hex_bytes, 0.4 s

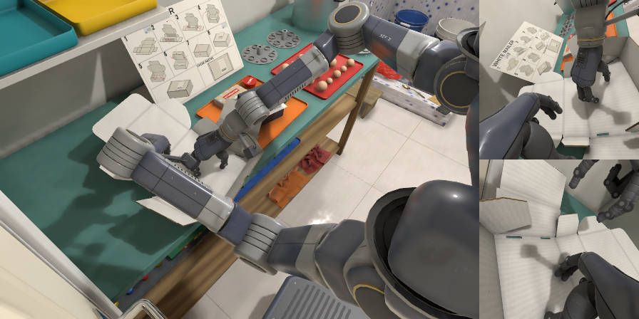R -73 706 563, -4 100 9, -97 -2 -24, 57, tips 13 10 124, 24 81 125, 6 82 125, -10 41 65, -22 39 59. L -183 593 469, -11 99 6, -7 6 -100, 71, tips 15 -3 125, 24 -90 126, 6 -87 125, -10 -41 66, -21 -39 59. Base. Camera 1544, 1 76 65, 100 -2 0

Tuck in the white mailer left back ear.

8008008008008008006C28008008008008008008008008008008008008008008007747DD8928177A78FA63D8007C18007FF84C800803843800800800800800800800800800800
